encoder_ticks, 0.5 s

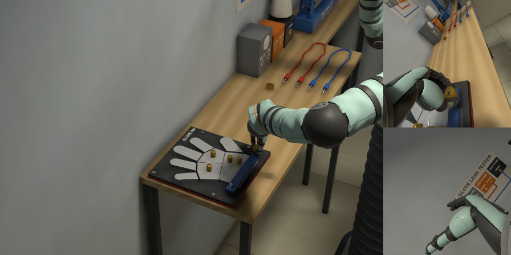R joints 44 15 -13 138 26 -91 148, 481 -73 481, 59 79 17, 81 -59 -5, 81, tips 13 -10 103, 18 89 104, 3 89 105. L joints 54 77 -77 107 95 -29 -10, 439 264 47, 0 1 -100, -59 80 1, 20, tips 13 -22 104, 20 -55 105, 5 -55 105. Torso joints 280. Base. Camera -44 1471 1096, 40 -69 -60, -87 -49 -2
2550,2214,1894,3620,2346,1009,3737,81,13,-10,103,18,89,104,3,89,105,2658,2927,1167,3266,3128,1717,1933,20,13,-22,104,20,-55,105,5,-55,105,280,0,0,2048

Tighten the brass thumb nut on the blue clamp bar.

2548,2215,1893,3619,2344,1013,3737,81,13,-10,103,18,89,104,3,89,105,2665,2759,1295,2984,3658,1116,1238,6,13,-34,101,19,-48,103,5,-48,103,281,0,0,2048
